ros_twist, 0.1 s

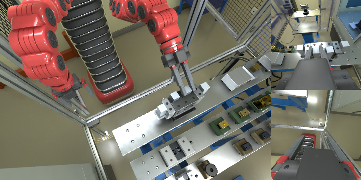R 654 -170 261, 0 0 -100, 0 -100 0, 80. L 832 181 331, 83 0 -56, 0 -100 0, 23. Camera 955 -50 804, -39 14 -91, 45 89 -5

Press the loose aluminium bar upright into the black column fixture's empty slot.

right_twist: {linear: {x: 0.004, y: 0.002, z: -0.002}, angular: {x: 0.00, y: 0.00, z: 0.00}}
right_gripper: {position: 0.080}
left_twist: {linear: {x: 0.005, y: 0.002, z: 0.027}, angular: {x: 0.00, y: 0.00, z: 0.00}}
left_gripper: {position: 0.000}
